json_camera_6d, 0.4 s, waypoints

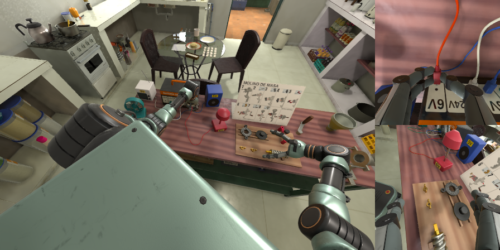R 449 104 682, -56 -8 83, 45 -87 22, 126, tips 0 -75 146, 12 74 147, -12 74 147. L 30 -122 918, 4 35 93, -98 -16 10, 9, tips 0 12 145, 12 -14 146, -12 -13 147. Base. Camera 772, 0 -55 -83
{"right": {"position": [0.449, 0.104, 0.682], "rotation": [-0.700, -0.491, -0.519, 0.447, -0.867, 0.219], "gripper": 0.126, "thumb": [0.000, -0.075, 0.146], "index": [0.012, 0.074, 0.147], "middle": [-0.012, 0.074, 0.147]}, "left": {"position": [0.030, -0.122, 0.918], "rotation": [-0.182, 0.922, -0.341, -0.982, -0.157, 0.101], "gripper": 0.009, "thumb": [0.000, 0.012, 0.145], "index": [0.012, -0.014, 0.146], "middle": [-0.012, -0.013, 0.147]}, "base": [0.000, 0.000, 0.000]}

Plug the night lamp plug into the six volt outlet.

{"right": {"position": [0.449, 0.104, 0.682], "rotation": [-0.700, -0.492, -0.518, 0.446, -0.867, 0.220], "gripper": 0.126, "thumb": [0.000, -0.075, 0.146], "index": [0.012, 0.074, 0.147], "middle": [-0.012, 0.074, 0.147]}, "left": {"position": [0.033, -0.131, 0.934], "rotation": [-0.191, 0.914, -0.358, -0.981, -0.162, 0.109], "gripper": 0.000, "thumb": [0.000, -0.018, 0.125], "index": [0.012, 0.011, 0.134], "middle": [-0.012, 0.012, 0.133]}, "base": [0.000, 0.000, 0.000]}
